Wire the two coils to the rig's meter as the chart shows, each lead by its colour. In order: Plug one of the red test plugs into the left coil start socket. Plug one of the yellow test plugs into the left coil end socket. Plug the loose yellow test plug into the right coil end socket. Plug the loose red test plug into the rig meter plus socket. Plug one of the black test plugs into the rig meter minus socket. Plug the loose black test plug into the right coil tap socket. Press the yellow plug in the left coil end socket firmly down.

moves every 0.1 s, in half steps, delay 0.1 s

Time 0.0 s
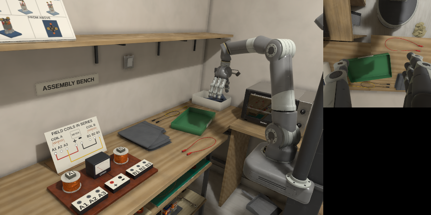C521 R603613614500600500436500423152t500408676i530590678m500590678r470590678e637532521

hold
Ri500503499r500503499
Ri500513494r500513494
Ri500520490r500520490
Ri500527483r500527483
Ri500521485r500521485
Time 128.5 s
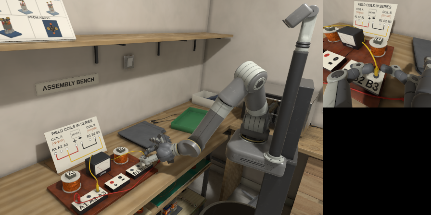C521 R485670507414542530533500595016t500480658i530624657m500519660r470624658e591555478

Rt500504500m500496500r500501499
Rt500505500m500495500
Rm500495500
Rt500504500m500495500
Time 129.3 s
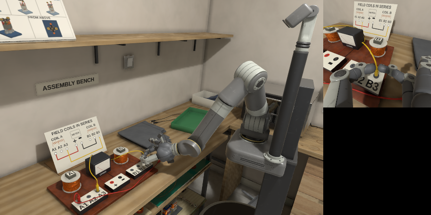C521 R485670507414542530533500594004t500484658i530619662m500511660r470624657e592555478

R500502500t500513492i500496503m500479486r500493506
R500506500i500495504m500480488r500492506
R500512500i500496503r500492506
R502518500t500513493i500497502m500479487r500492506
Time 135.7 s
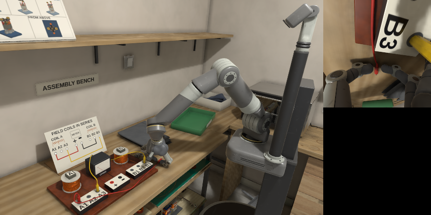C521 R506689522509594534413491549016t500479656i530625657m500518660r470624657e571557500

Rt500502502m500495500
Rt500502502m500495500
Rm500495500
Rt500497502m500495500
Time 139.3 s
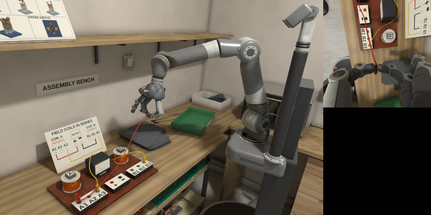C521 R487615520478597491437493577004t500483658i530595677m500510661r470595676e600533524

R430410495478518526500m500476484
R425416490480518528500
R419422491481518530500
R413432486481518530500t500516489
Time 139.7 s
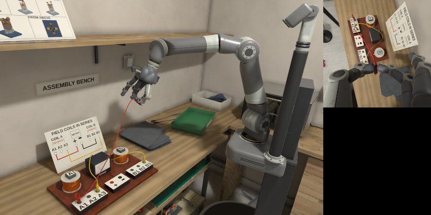C521 R470596518457588481449494586004t500483658i530594676m500510661r470594677e598534524

R407442479483520531500
R402456471485520531500
R401470466485520531500
R398488460487518531500
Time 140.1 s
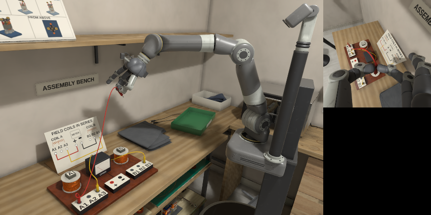C521 R448585512436574479464496593004t500483658i530594676m500510661r470594677e591537522

R401504451490518528500
R409526442492518526500
R420546434491516522500
R436564431493516519500
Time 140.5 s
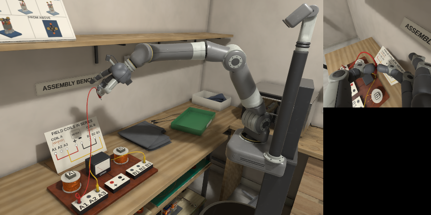C521 R427589500422560483477497597004t500483658i530594676m500510661r470594677e580545514

R455578432495516519500
R479588431497514517500
R501596433497514517500
R521600440497516517500
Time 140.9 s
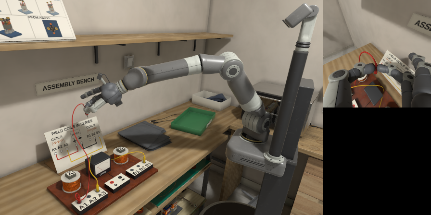C521 R421607486414550490488499599004t500483658i530594676m500510661r470594677e577551501

R537602443496516515500
R550600447498516514500
R557598454498516514500m500477485
R564594459498514512500
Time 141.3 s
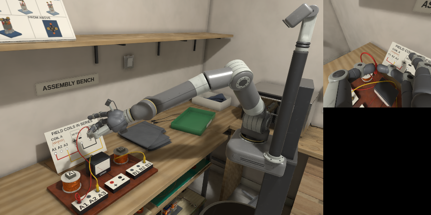C521 R431629474408540500500501600004t500483658i530594676m500510661r470594677e583558482

R566592467500512510500e531538430
R562584472501508508500e525534445
R557582476501506506500e522534450
R549572480t500515490m500478486e516530461
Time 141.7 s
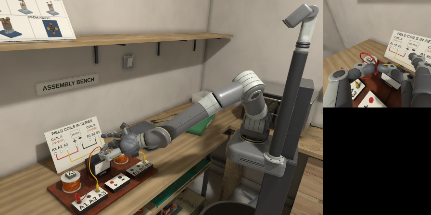C521 R445647468406534506506501600004t500483658i530594676m500510662r470594677e589565469

R542562485t500511492i500498501m500483490r500498501
R531546491t500508495i500497502m500489494r500497501
R521534494i500498501r500498500
R513524496i500501500r500500499
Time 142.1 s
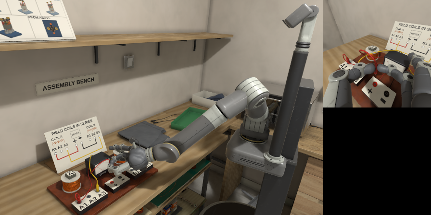C521 R452658466406534506507501600004t500483658i530592677m500510662r470591678e590569465

R508514499r500502499
hold
R500500500
hold
hold
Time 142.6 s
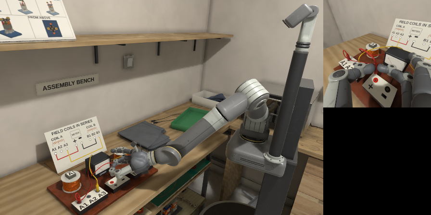C521 R453660465406534506507501600004t500483658i530594677m500510662r470594676e590570464

R500508502
R500516502
R500526502500502502500
R502532500
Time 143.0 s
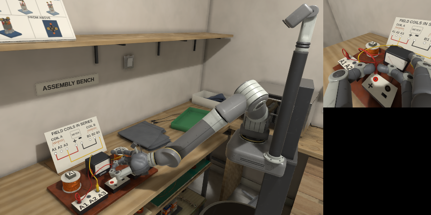C521 R453664466406533507507501600004t500483658i530594677m500510662r470594676e589572463

R502530498
R500522502
R500516502
R500514500
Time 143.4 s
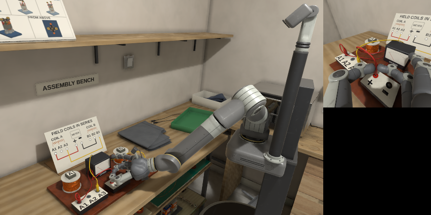C521 R453669466406533507508501600004t500483658i530594677m500510662r470594676e587576462

R500510500
R502506500
hold
Rt500509494i500501499m500487493r500501500
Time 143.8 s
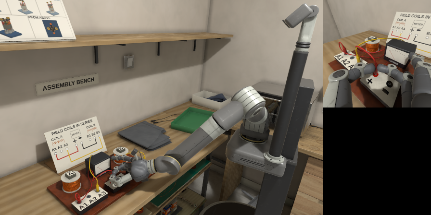C521 R453670465406533507508501600004t500483658i530594677m500510662r470594676e587576461

R500502500t500511493m500484491
Rt500512491m500482489
Rt500514490m500479486
R500504500t500516489m500477484
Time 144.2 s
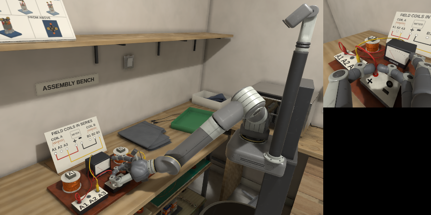C521 R453670465406533507508501600004t500483657i530595676m500510662r470595676e587576461

R500508500
R502512500
R502514500
R502514500500500500500
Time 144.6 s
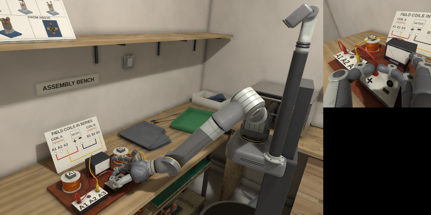C521 R453672465406532507508501600004t500483657i530595676m500510662r470595676e586577461

R500514500e500514490
R502514500e503512491
R502510500e499506496
R500504500
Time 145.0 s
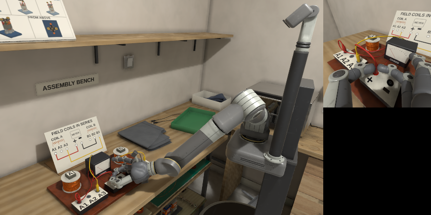C521 R453673465406532507508501600004t500483657i530595676m500510662r470595676e587579460

R500498500
hold
Rt500514490i500499501m500478486r500499500
Rt500511492i500497501m500484490r500497501
Rt500508494i500496502m500489494r500497501
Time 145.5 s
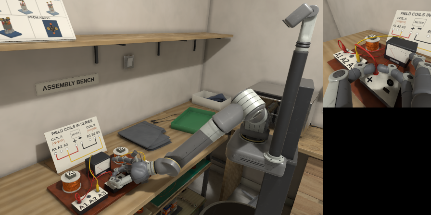C521 R453673465406533507508501600004t500483657i530595676m500510662r470594677e587578460

Ri500498501r500499500
Ri500501500r500501500
R500496500t500504497i500501499m500494497r500501500
Rt500500501m500499500
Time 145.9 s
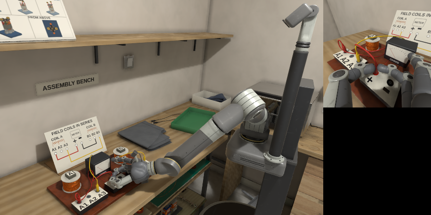C521 R453673465406533507508501600004t500483657i530593677m500510662r470593677e587578460

R500496500t500498500m500501500r500499500
R500496500t500497500m500503500
R504494501t500495500m500505500
R509490503t500492500i500509496m500511499r500509496
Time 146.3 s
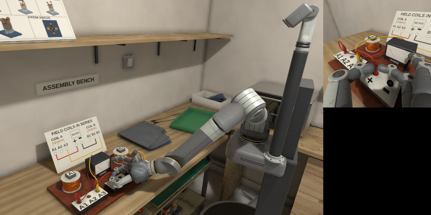C521 R453672465406533507508501600008t500481657i530593677m500512662r470592677e587577460

R513480506502498498500t500496500i500516492m500509499r500517491
R520468511501496494500t500499500i500521488m500505499r500522488
R530454521500494490500i500516490r500520488
R538440534499492484500i500513491m500500499r500514490
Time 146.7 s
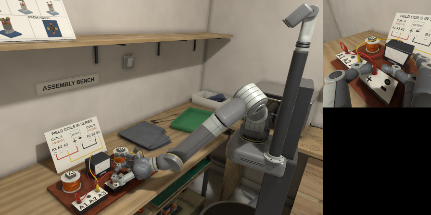C521 R457666467407535505505500600021t500477657i530611667m500521661r470612667e590567466

R541434550501490480500i500510493r500508493e530400586
R541432564502486475500i500508494e538402597
R539438575501486471500r500505496e534410608
R531450580501488471500r500503497
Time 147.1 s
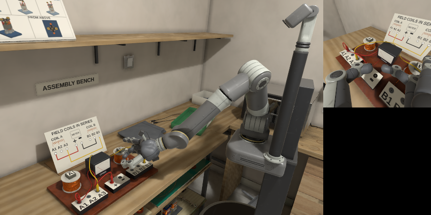C521 R466652478413550497496499600020t500477657i530624658m500521660r470619662e598546487

R527458579502490473500i500501499r500505495
R526458587504496473500r500506494
R529458601503502469500
R526464609503512467500r500508492
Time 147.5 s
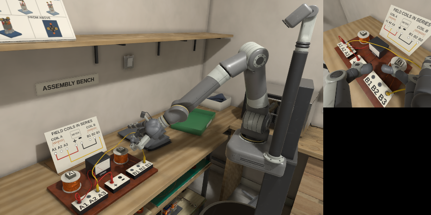C521 R473643497425566495491498600020t500477657i530624658m500521660r470618662e602535511

R523470616503524467500r500509491
R521474618503534467500r500512488
R520472633504542465500r500524480e489504496
R520474649504548465500r500538471
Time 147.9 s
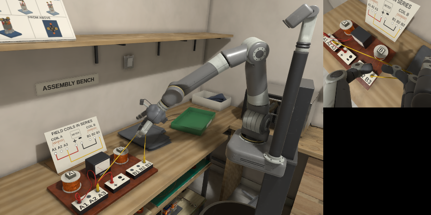C521 R479639517443582504511502599020t500477657i530623658m500521660r470586682e604533515

R524478656504552465500r500554461
R527484654502552463500r500561456
R525490642498552464500r500554458
R522494632497552468500
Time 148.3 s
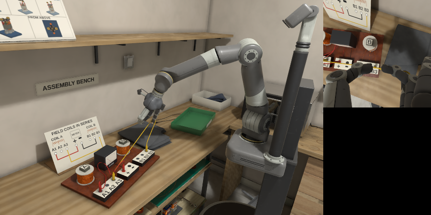C521 R484636546469594515549502587020t500477657i530623658m500521660r470599676e593537515

R522494622495552472500r500536467
R523492618494554475500r500534469
R523494618492554475500r500534469
R525494617492554477500r500533469
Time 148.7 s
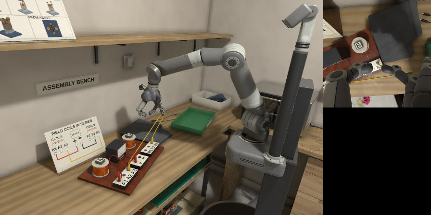C521 R487638569490599512581501559020t500477657i530623658m500521660r470602674e578545519

R527496615493554479500r500533469
R527498613489552482500r500532470
R527500613487550484500r500532470
R529502613485550484500r500531471
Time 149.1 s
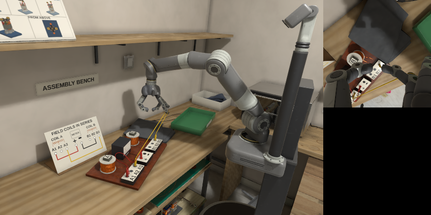C521 R490640589501600501599499515020t500477657i530623658m500521660r470603674e566554530

R531504615486548486500r500531471
R532506618484546490500r500530471
R534508618483544493500r500528473
R534512618481542497500r500524475
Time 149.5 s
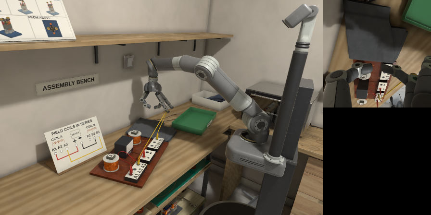C521 R493643608499599488594497466020t500477657i530623658m500521660r470613667e558563545

R535516616482540499500r500520478
R535520612480538501500r500518479
R532526610480538503500r500515481
R530534609481534505500r500511485
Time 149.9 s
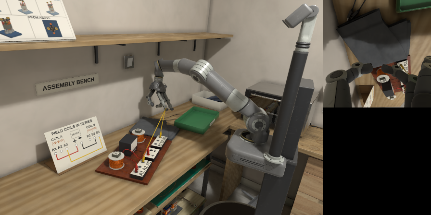C521 R497648628486597480569495428020t500477657i530623658m500521660r470629653e556570559

R529540605483526505500r500507489
R526548597483516505500r500503494
R521554590484508503500r500500498
R516558572484500501500r500497502
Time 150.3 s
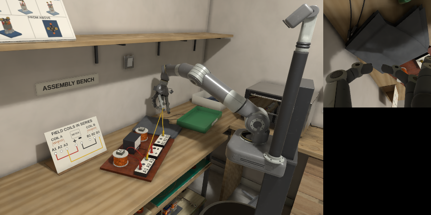C521 R500658646475595482546495411020t500477657i530623658m500521660r470635645e556580573

R501566540488498502500r500493508
R493554517r500492508
R496544511r500496504
R499530506r500497503
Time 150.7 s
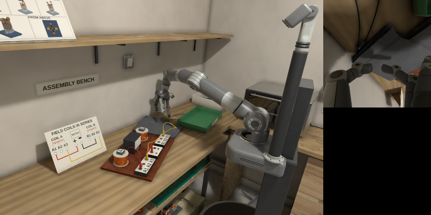C521 R501670655474593476545489411020t500477657i530623658m500521660r470626655e557590583

R498518502r500499501
R500508502
R502502502
R502500502r500502498
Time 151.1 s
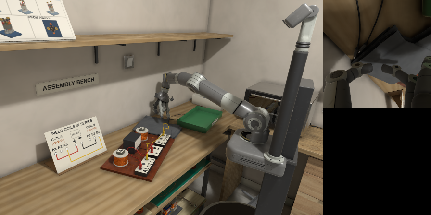C521 R501674656474593475546490412020t500477657i530623658m500521660r470623658e557591583

hold
hold
hold
hold
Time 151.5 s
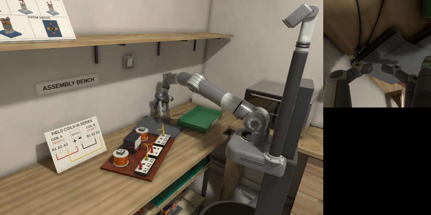C521 R501674656474593475546490412020t500477657i530623658m500521660r470623659e557591584

hold
hold
R502492498
R503484495500498500500
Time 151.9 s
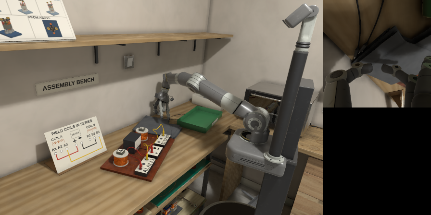C521 R501674656474593476546490412020t500477657i530623658m500521660r470623659e557591583

R504474489502490500500
R505464483502482500500
R505446471502474500500
R503434457502464498500
